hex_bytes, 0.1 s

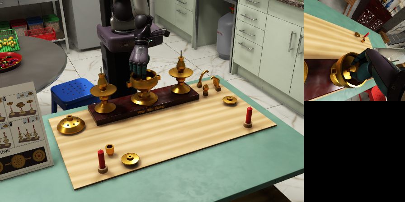R -52 665 1342, 0 100 0, -15 0 -99, 12, tips 10 26 125, 19 61 127, 7 44 70, -10 42 62, -22 41 56. Base. Camera 809, -1 50 86, 100 3 0

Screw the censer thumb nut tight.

800800800800800800FFF800800800800800800800800800800800800800800800800800800
